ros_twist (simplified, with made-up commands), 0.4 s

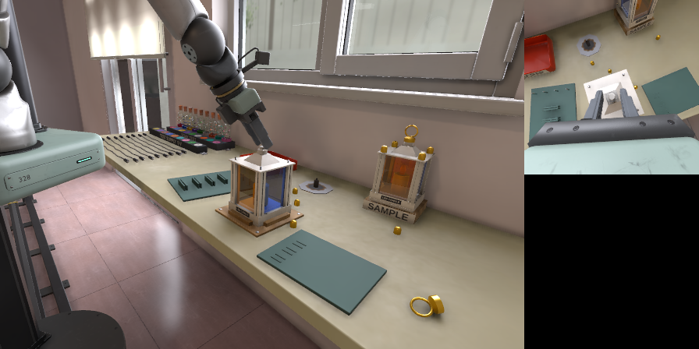R 563 183 919, 42 39 -82, 68 -73 0, 30. Base. Camera 715 -400 1052, -23 91 -33, 96 26 5

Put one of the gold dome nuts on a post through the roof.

twist: {linear: {x: 0.095, y: 0.005, z: 0.028}, angular: {x: -0.49, y: -0.32, z: 0.46}}
gripper: {position: 0.029}
cmd_vel: {linear: {x: 0.000, y: 0.000}, angular: {z: 0.000}}
